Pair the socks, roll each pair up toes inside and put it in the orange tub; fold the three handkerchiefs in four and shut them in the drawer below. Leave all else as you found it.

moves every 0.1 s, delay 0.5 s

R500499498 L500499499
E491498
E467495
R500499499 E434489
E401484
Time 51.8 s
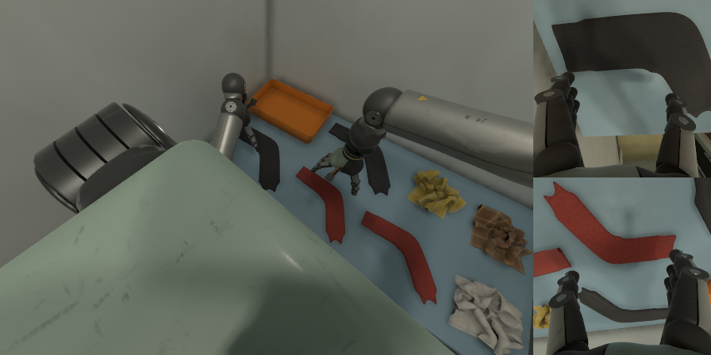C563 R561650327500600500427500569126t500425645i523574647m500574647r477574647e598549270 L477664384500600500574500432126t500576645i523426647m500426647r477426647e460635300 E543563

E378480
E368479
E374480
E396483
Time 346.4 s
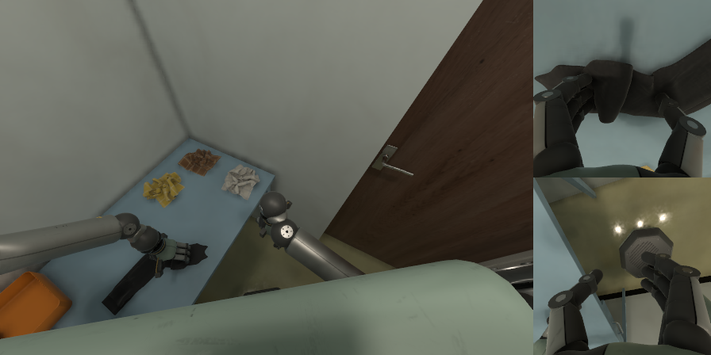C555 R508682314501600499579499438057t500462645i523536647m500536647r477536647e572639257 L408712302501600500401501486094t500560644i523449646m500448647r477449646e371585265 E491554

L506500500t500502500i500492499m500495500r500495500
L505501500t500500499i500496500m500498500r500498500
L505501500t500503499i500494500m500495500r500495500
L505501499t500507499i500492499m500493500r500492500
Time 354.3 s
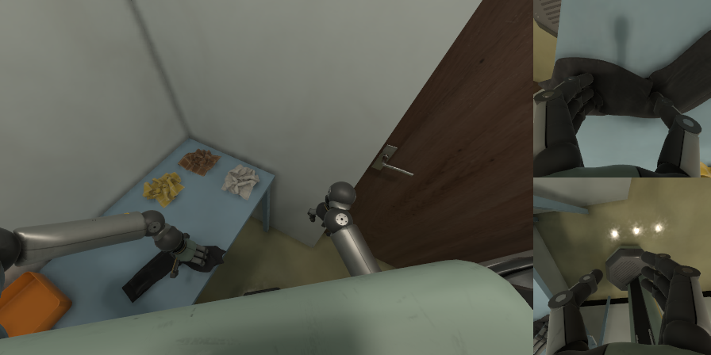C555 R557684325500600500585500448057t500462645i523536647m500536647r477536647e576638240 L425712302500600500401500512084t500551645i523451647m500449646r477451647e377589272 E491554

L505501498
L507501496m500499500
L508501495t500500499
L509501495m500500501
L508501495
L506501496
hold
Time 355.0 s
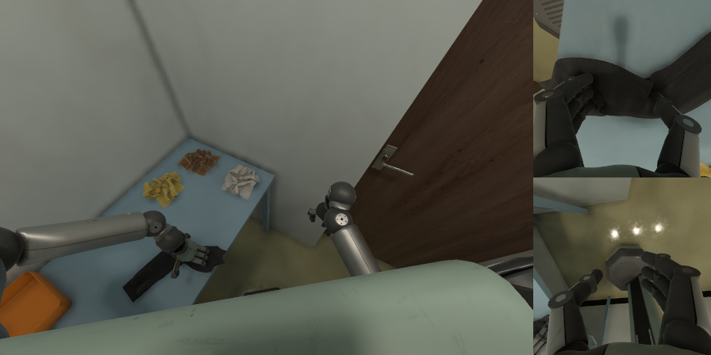C555 R557684325500600500585500448057t500462645i523536647m500536647r477536647e576638240 L426712302500600500401500511084t500551645i523451647m500450646r477451647e378590273 E491554

hold
hold
L501494499
L501489498500501502500t500498500i500502500m500501500r500502500
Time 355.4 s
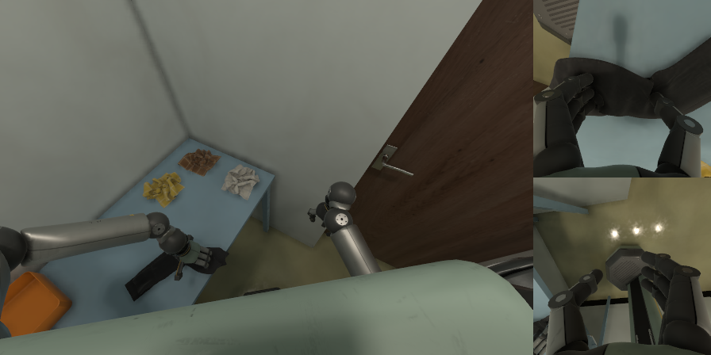C555 R557684325500600500585500448057t500462645i523536647m500536647r477536647e576638240 L430712300500600500401500511083t500551644i523451647m500451647r477451647e379591273 E491554

L504487499501501505500t500495501i500505500m500504500r500505500
L509486499501502508500
L518486500501503510500m500504499r500504500
L527488500502504512500t500499500i500501500m500501500r500501500
L533490500502504513500t500494500i500503500m500502500r500503500
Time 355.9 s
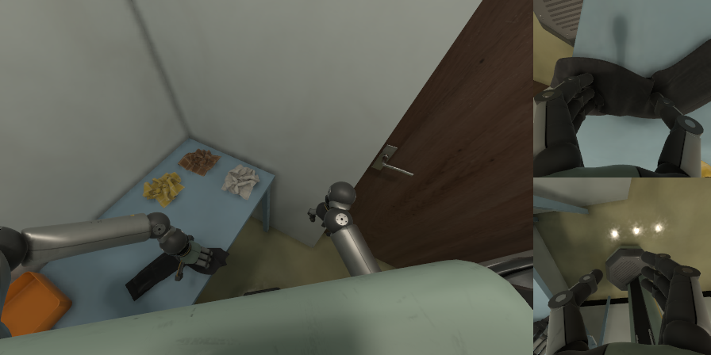C555 R557684325500600500585500448057t500462645i523536647m500536647r477536647e576638240 L430711299500600500401500511083t500551644i523451647m500450647r477451647e379591273 E491554

L536492499502503513500t500500499m500502500e557513540
L534496497502503514500t500497500i500504500m500504500r500504500e566509540
L529500495502502514500i500501500m500501500r500501500e571506534
L526504494503501515500t500494500i500503500m500503500r500503500e581498533
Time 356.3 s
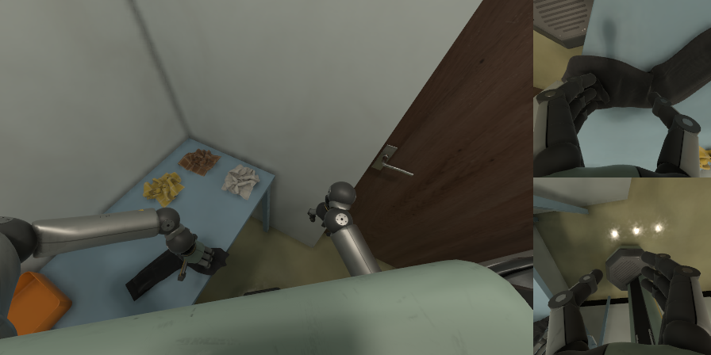C555 R557684325500600500585500448057t500462645i523536647m500536647r477536647e576638240 L434705299490599502402490515075t500547645i523455647m500454647r477455647e383591279 E491554

L523506494503500516500t500499500i500501500m500501500r500501500e589492528
L519507495503500515500t500496500i500503500m500503500r500503500e583493515
L516508495503500512500t500501500i500499500m500501500r500499500e568500501
L512508495502500509500i500499500r500499500e551503495
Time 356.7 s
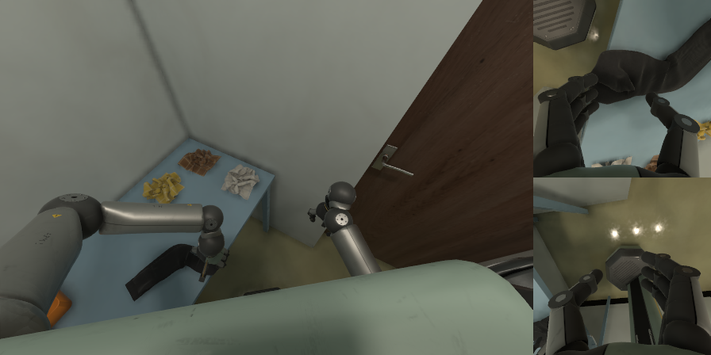C555 R557684325500600500585500448057t500462645i523536647m500536647r477536647e576638240 L448702299471595506407470519071t500545645i523458647m500456647r477458647e406597294 E491554

L508506496501500506500t500501500i500499500r500499500e534503494
L504503497501500503500e517502496
Le505500499
L499500499
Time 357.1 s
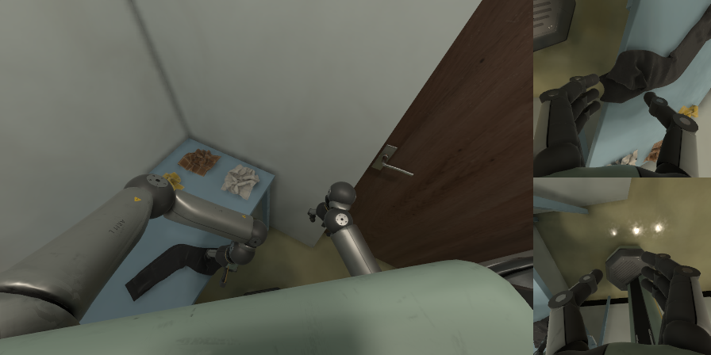C555 R557684325500600500585500448057t500462645i523536647m500536647r477536647e575638240 L457704297450586510416449518066t500542645i523459647m500458647r477459647e441595305 E491554

hold
hold
hold
hold
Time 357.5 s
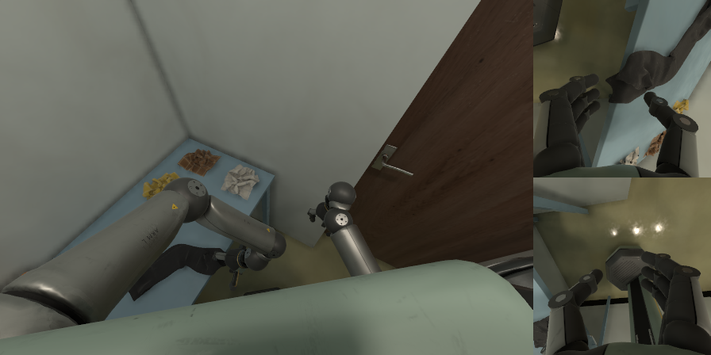C555 R557684325500600500585500448057t500462645i523536647m500536647r477536647e575638240 L460707297442580513422440517065t500542645i523459647m500459647r477459647e458596303 E491554

hold
L498500499
hold
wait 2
L500500498t500499500i500501500m500501500r500501500
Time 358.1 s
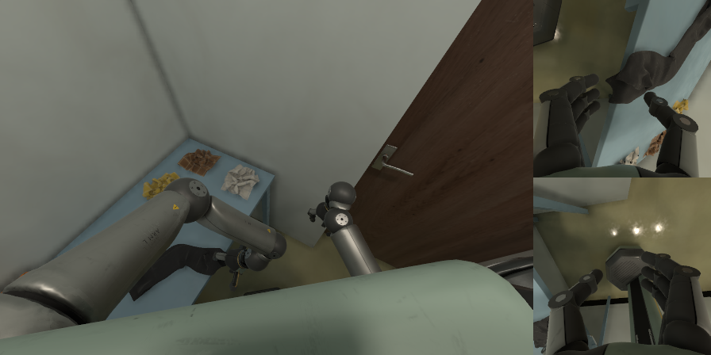C555 R557684325500600500585500448057t500462645i523536647m500536647r477536647e575638240 L461707297441580513422440517065t500542645i523459647m500459647r477459647e458596303 E491554

L500502497500500501500t500495500i500503500m500503500r500503500
L500504496t500499500i500501500m500501500r500501500
L500505496501500502500t500494500i500503500m500503500r500503500
L499505496501500502500t500501500i500501500m500501500r500501500
L499505496500500502500e509503496
L498505496500500502500e509502496
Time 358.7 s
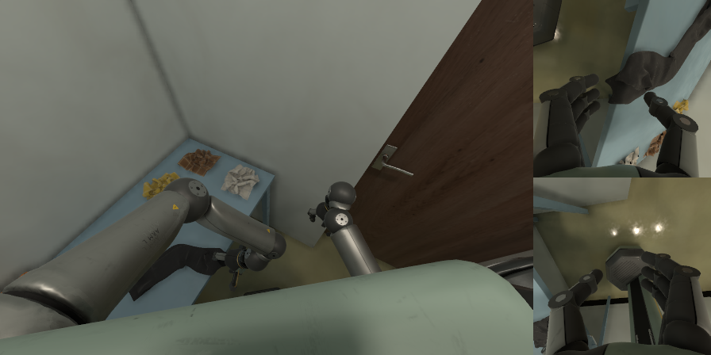C555 R557684325500600500585500448057t500462645i523536647m500536647r477536647e575638240 L460707297442580513422440517065t500542645i523459647m500459647r477459647e458597303 E491554

L499505496501500502500e508504495
L498504496501500502500t500499500i500501500m500501500r500501500e507505495
L498504497501500502500t500497500
L498504497500500502500t500499500
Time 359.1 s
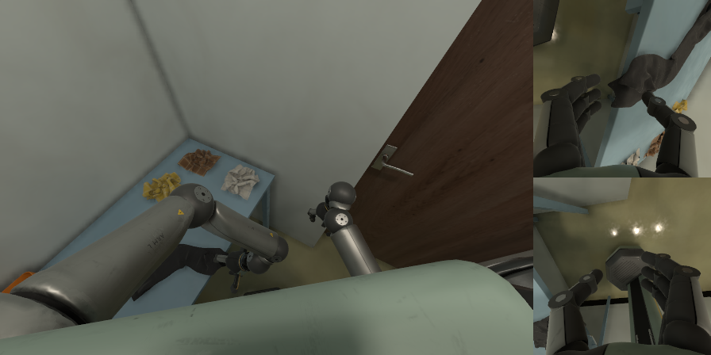C555 R557684325500600500585500448057t500462645i523536647m500536647r477536647e575638240 L460709295439578513423438516059t500539645i523461647m500461647r477461647e460599301 E491554

L497505497500500502500t500498500i500501500m500501500r500501500
L496504498t500499500
L495502500
L495502500
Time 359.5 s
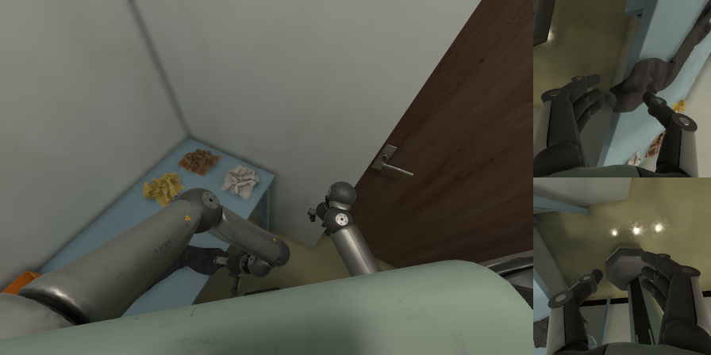C555 R557684325500600500585500448057t500462645i523536647m500536647r477536647e575638240 L460712294437576514425435516061t500540645i523461647m500461647r477461647e464601299 E491554

L494502500
L494501500t500496500i500502500m500502500r500502500
L494500500t500499500
L494500500t500498500i500501500r500501500
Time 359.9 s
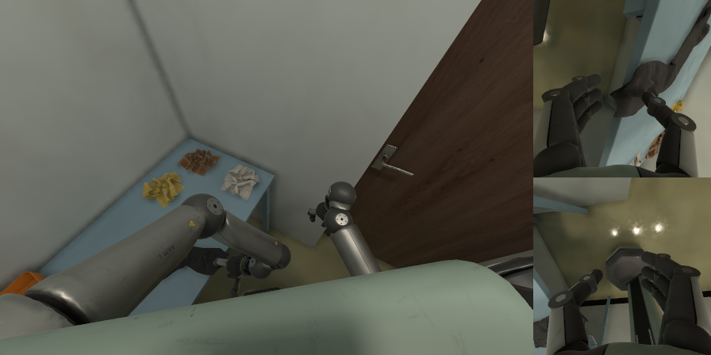C555 R557684325500600500585500448057t500462645i523536647m500536647r477536647e575638240 L459714294435575514427433516059t500539645i523462647m500462647r477462647e466603297 E491554

L494500501t500501500i500501500r500501500
L494499501t500499500i500501500m500501500r500501500
L494498501
L494498500m500501500
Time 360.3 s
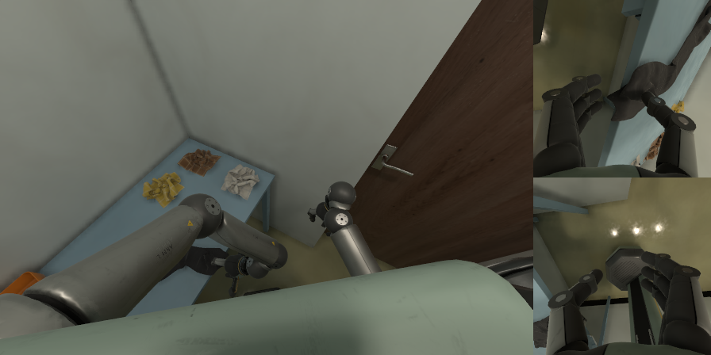C555 R557684325500600500585500448057t500462645i523536647m500536647r477536647e575638240 L457714294435575514427433516058t500538645i523463647m500463647r477463647e464603297 E491554

L496497500t500496500i500504500m500505500r500504500
L498495499t500495500i500505500m500505500r500505500
L500494499i500505500m500505500r500505500
L500494499t500496499i500502499m500502499r500502499
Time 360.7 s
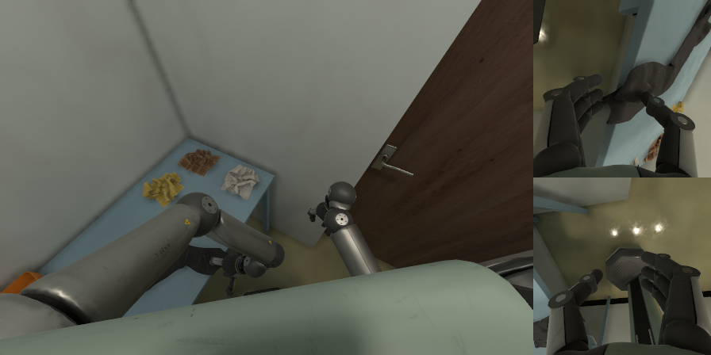C555 R557684325500600500585500448057t500462645i523536647m500536647r477536647e575638240 L455715295435575514427433516055t500537645i523464647m500464647r477464647e462603298 E491554

L500494499t500499500i500502500m500501500r500502500
L499494499i500501500r500501500
L499494499t500497500i500504500m500504500r500504500
L498494499t500495500i500505500m500505500r500505500e502494503
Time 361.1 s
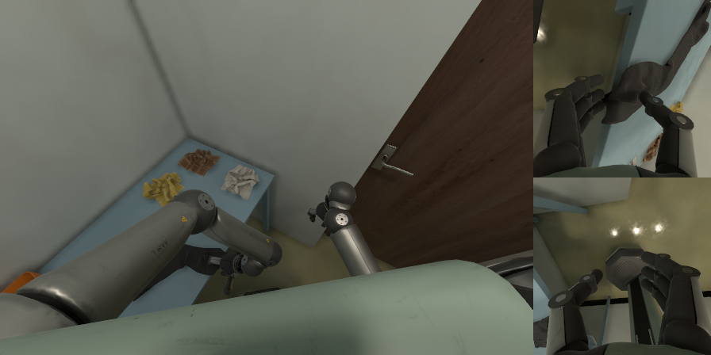C555 R557684325500600500585500448057t500462645i523536647m500536647r477536647e575638240 L453713295435575514427433516049t500534645i523467647m500467647r477467647e461602299 E491554

L498494499t500495500i500505500m500505500r500505500
L498495500t500495500i500505500m500505500r500505500
L496497500t500495500i500505500m500505500r500505500
L494499500t500495500i500505500m500505500r500505500
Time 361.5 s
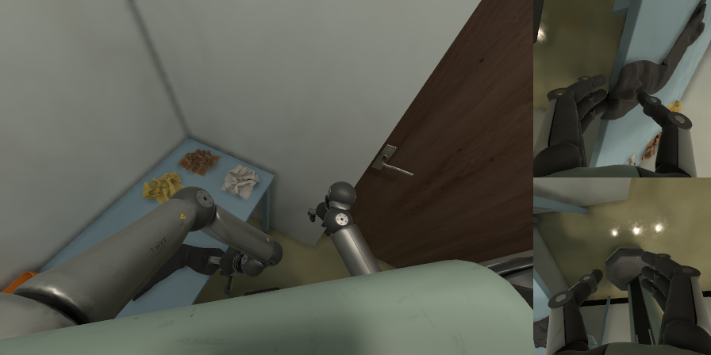C555 R557684325500600500585500448057t500462645i523536647m500536647r477536647e575638240 L453711295435575514427433516044t500532645i523469646m500469647r477469646e460600300 E491554

L494500500t500495500i500505500m500505500r500505500
L495501500t500497500i500501500m500502500r500501500
L497501499t500499500
Lt500499500i500501500m500501500r500501500
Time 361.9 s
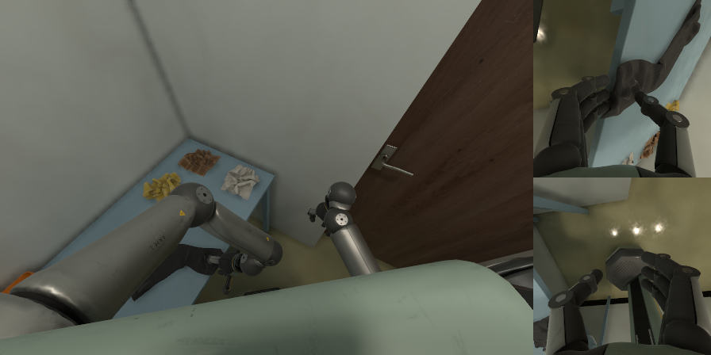C555 R557684325500600500585500448057t500462645i523536647m500536647r477536647e575638240 L453709295435575514427433516036t500528645i523474646m500474647r477474646e460598302 E491554

Lt500495498i500503499m500503499r500503499
Lt500499500i500502500m500501500r500502500
Lt500497499i500501500m500502500r500501500
Lt500501501m500499501
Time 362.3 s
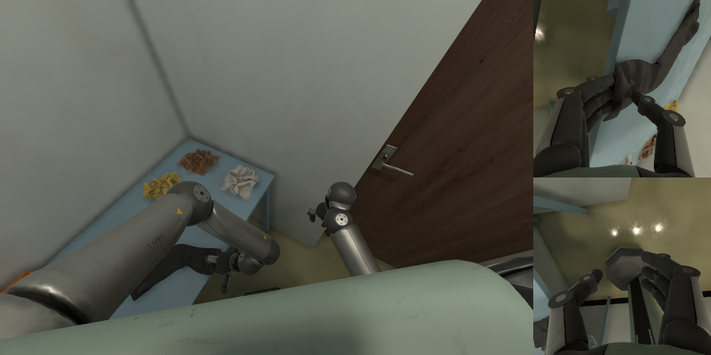C555 R557684325500600500585500448057t500462645i523536647m500536647r477536647e575638240 L451709295435575514427433516025t500522645i523480646m500480647r477480646e459598302 E491554

hold
Lm500499500
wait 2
L499501499501500500500t500496500i500503500m500504500r500503500
L500502500t500498499i500501500m500501499r500501500
L501503499t500495498i500502499m500503499r500502499
L501503499t500498500i500502500m500502500r500502500
L501502499t500496501i500504501m500504501r500504501
L501501499i500503501r500503501
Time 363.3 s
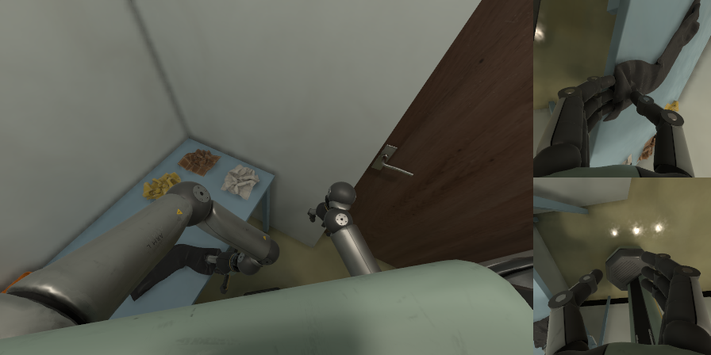C555 R557684325500600500585500448057t500462645i523536647m500536647r477536647e575638240 L450709295435575514427433516022t500521645i523481646m500481647r477481646e459598302 E491554

Lt500496500i500504500m500505500r500504500
L500500499t500495500i500506500m500506500r500506500
Lt500495500m500506500
Lt500495500i500505500m500506500r500505500
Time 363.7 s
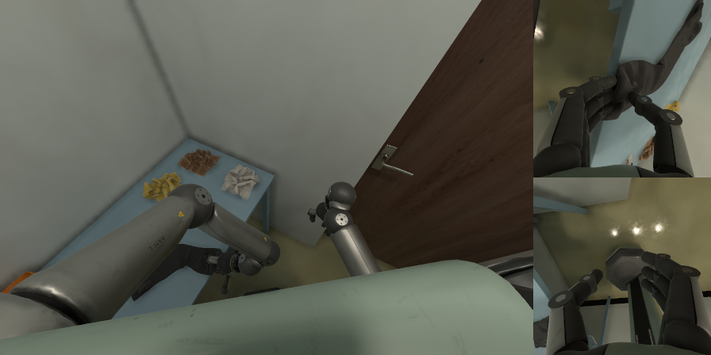C555 R557684325500600500585500448057t500462645i523536647m500536647r477536647e575638240 L451710295435574514427433515016t500517644i523484646m500484646r477483646e459599301 E491554

Lt500495500i500506500m500506500r500506500
Lt500494500i500506500m500507499r500506500
Lt500494500i500506500m500508499r500506500
Lt500497499i500506499m500505498r500506499
